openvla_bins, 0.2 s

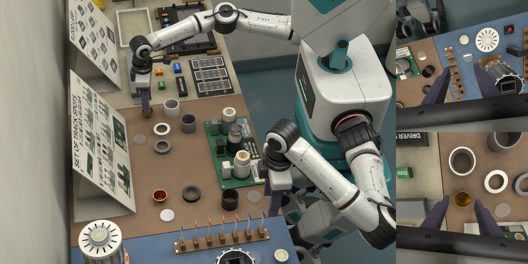R -183 -101 1941, 1 68 74, 0 74 -68, 59. L 190 182 1400, 0 67 74, 9 74 -67, 55. Base. Camera 1422, 0 -68 -74

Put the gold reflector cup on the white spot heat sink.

127 131 131 128 128 128 117 128 128 128 128 128 128 109 128 128 128
